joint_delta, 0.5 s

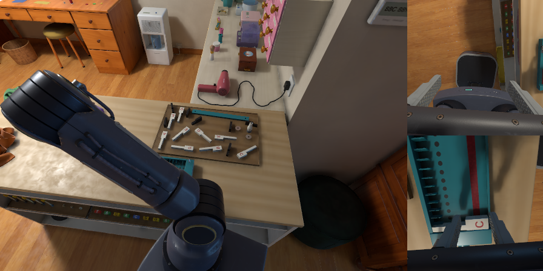R joints -20 49 -54 111 36 33 116, 408 -320 830, -2 1 -100, -26 96 1, 46. L joints -37 18 3 86 -16 89 42, 375 44 1174, 0 0 -100, 0 -100 0, 110. Torso joints 528. Base. Head -68 52. Camera 1 -71 1535, 23 -57 -79, -93 -37 0

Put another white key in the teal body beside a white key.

R663416522410366564207472
